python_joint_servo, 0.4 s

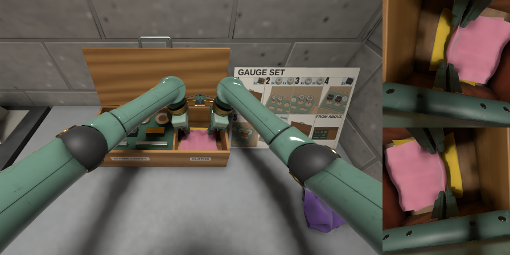R joints 55 5 -44 55 76 -102 -27, 570 -76 55, 4 20 -98, 100 -2 4, 4. L joints 64 0 -61 44 83 -90 -28, 574 16 55, 5 -21 -98, -100 1 -5, 4. Torso joints 390. Base. Head 0 50. Camera 126 0 603, 64 0 -77, 0 -100 0
right.servo_j([0.959, 0.095, -0.763, 0.959, 1.326, -1.788, -0.466])
right.gripper.move(0.004)
left.servo_j([1.109, 0.000, -1.064, 0.774, 1.450, -1.575, -0.480])
left.gripper.move(0.004)
torso.move(0.390)
base.move(0.000, 0.000, 0.000)
head.move(-0.002, 0.872)

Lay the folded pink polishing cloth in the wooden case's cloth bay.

right.servo_j([0.990, 0.066, -0.762, 0.877, 1.312, -1.754, -0.511])
right.gripper.move(0.022)
left.servo_j([1.132, -0.030, -1.052, 0.683, 1.448, -1.550, -0.535])
left.gripper.move(0.022)
